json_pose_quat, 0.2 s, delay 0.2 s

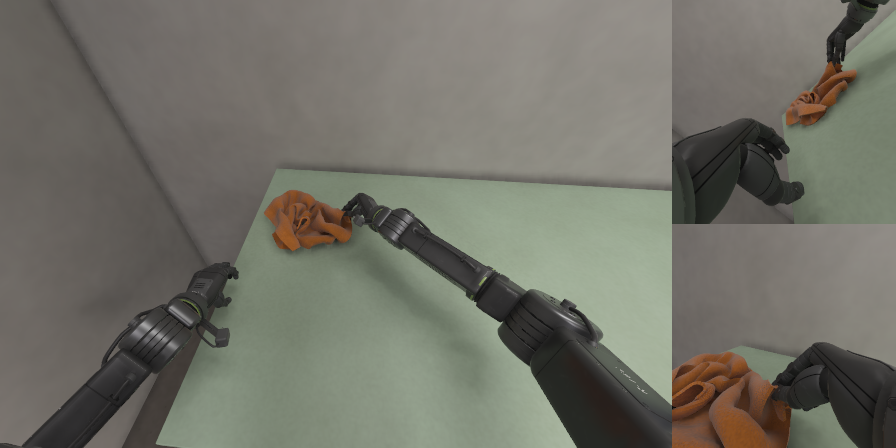R 673 33 873, 26 64 -72, 94 0 34, 0, tips 13 35 105, 19 43 106, 4 42 106, -11 38 102, -23 40 92. L 416 271 863, 41 0 -91, -91 0 -41, 38, tips 12 -14 104, 18 -65 105, 3 -65 105, -10 -65 102, -23 -67 92. Base. Head 6 46. Camera 133 9 1382, 69 7 -72, 10 -100 0
{"right": {"position": [0.673, 0.033, 0.873], "rotation": [0.121, -0.613, -0.697, -0.352], "gripper": 0.000, "thumb": [0.013, 0.035, 0.105], "index": [0.019, 0.043, 0.106], "middle": [0.004, 0.042, 0.106], "ring": [-0.011, 0.038, 0.102], "little": [-0.023, 0.040, 0.092]}, "left": {"position": [0.416, 0.271, 0.863], "rotation": [0.147, -0.692, 0.692, -0.147], "gripper": 0.038, "thumb": [0.012, -0.014, 0.104], "index": [0.018, -0.065, 0.105], "middle": [0.003, -0.065, 0.105], "ring": [-0.010, -0.065, 0.102], "little": [-0.023, -0.067, 0.092]}, "base": [0.000, 0.000, 0.000], "head": [0.099, 0.798]}

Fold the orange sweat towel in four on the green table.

{"right": {"position": [0.670, 0.030, 0.882], "rotation": [0.119, -0.611, -0.698, -0.354], "thumb": [0.018, 0.073, 0.080], "index": [0.015, 0.019, 0.093], "middle": [0.004, 0.030, 0.099]}, "left": {"thumb": [0.013, -0.014, 0.104]}, "head": [0.101, 0.798]}
